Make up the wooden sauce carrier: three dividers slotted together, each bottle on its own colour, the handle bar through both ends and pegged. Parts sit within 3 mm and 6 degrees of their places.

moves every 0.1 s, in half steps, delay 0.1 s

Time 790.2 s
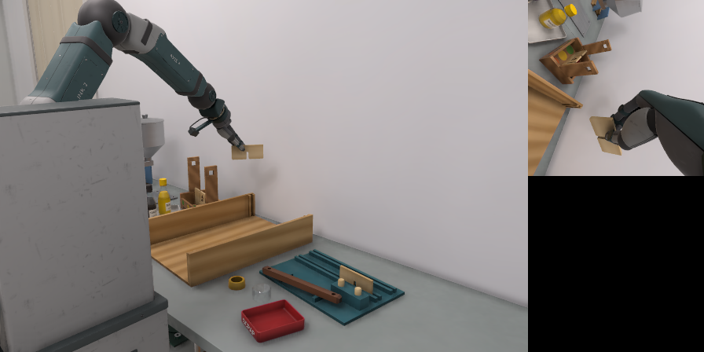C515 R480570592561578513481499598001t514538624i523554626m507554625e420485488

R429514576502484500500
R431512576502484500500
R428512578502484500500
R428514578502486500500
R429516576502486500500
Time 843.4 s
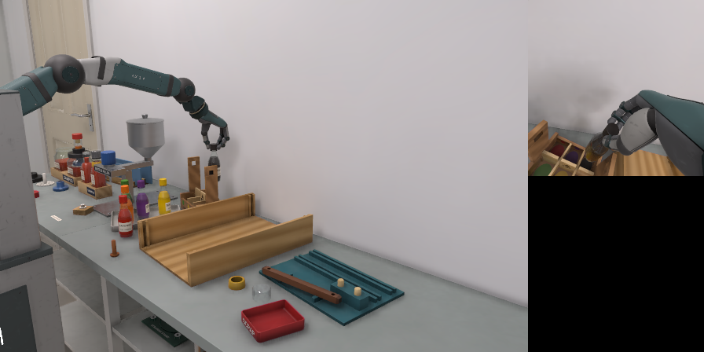C515 R456576631490597524592500539017t515529624i523562625m506561625e372512545

hold
R500508498
R501522494498498498500
R501540490498496496500
R499552488496496496500
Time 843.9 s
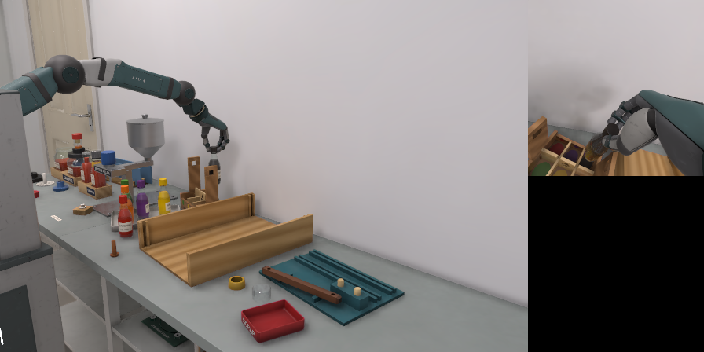C515 R457579630490597523592500540017t515529624i523562625m506561625e372512545

R499556492
R500552496
R500546500
R500544500
R498544500
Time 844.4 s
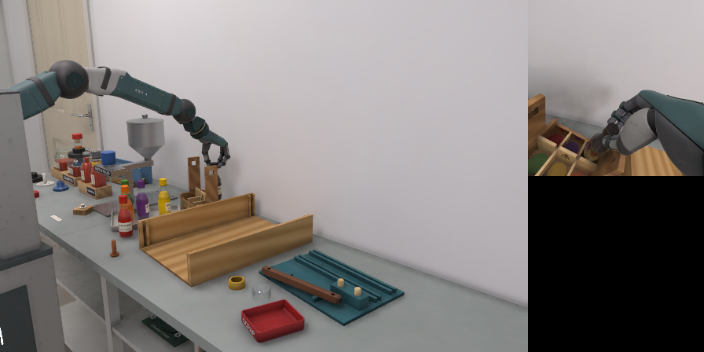C515 R457594629491597522591499541017t515529624i523562625m506561625e373516546

R500540500
R500534500
R500528500
R498524498
R500516500
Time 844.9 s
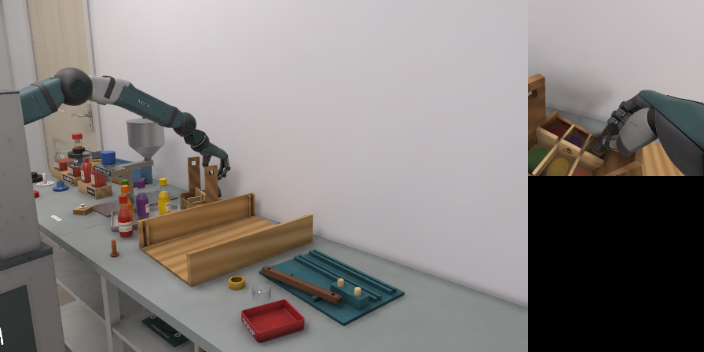C515 R456604629491597522591499541017t515529624i523562625m506561625e375520548

R500506500t500512497m500492497
hold
hold
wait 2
R500502500t500506498i500498499m500496498
Rt500501500i500500501m500499500
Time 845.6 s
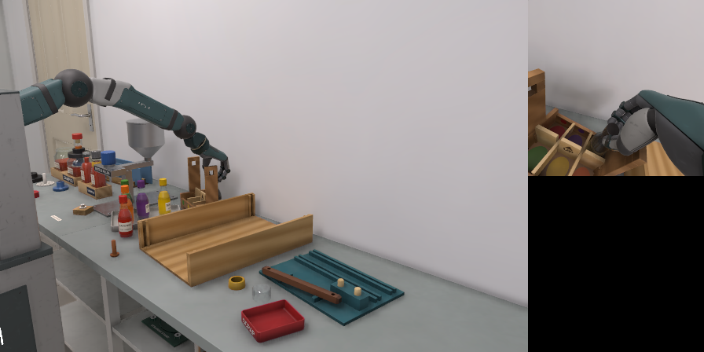C515 R457605629491597522591499541017t515529625i524562625m506561625e375521548

Rt500498500i500502500m500502500
Rt500496500i500504500m500504500
Rt500492500i500510500m500511500
Ri500510500m500512500
Rt500496500i500507500m500507500
Ri500502500
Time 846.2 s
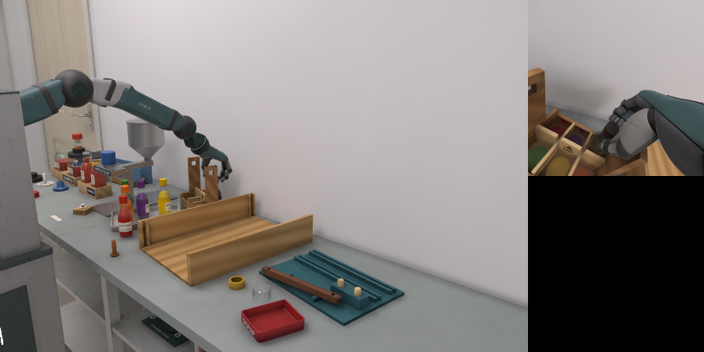C515 R457605629491597522591499541036t515521625i524572625m506573625e375522548

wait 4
R500494498
R500484498
R500468496
R503450494
R499436492498498498500
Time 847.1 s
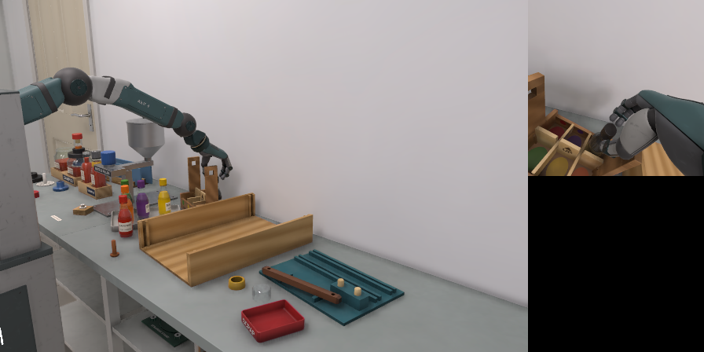C515 R457602629491597522591499541037t515521625i524573625m506573625e375520547

R489428493498494496500
R472442493495488493500
R454468496491478487500
R444490495490472483500
R440498494488470483500
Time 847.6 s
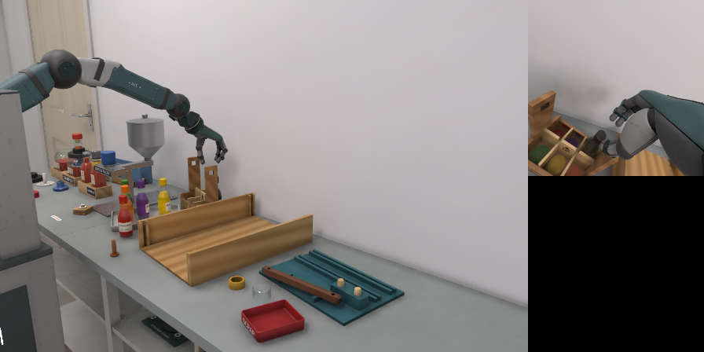C515 R452588627495598518587495549037t515521625i524573625m506573625e369508544

R438498496488470483500
R440498496488470483500
R440496496488470481500
R438498496490470481500
R438498496490470481500
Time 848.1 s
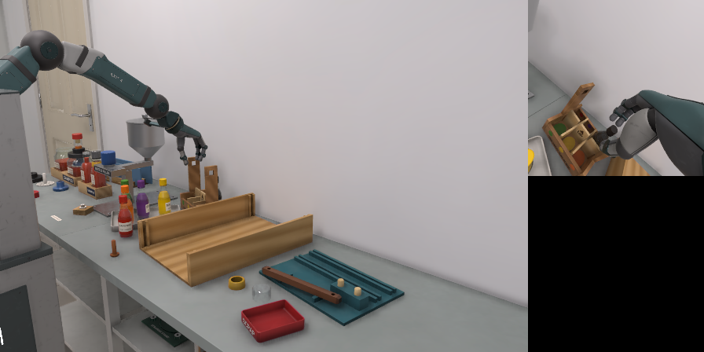C515 R437587625509599508568488572037t515521625i524573625m506573625e361497541

R440498496488470481500
R442498495488472481500
R440498494490472481500
R438498494490472481500
R440498496490472481500
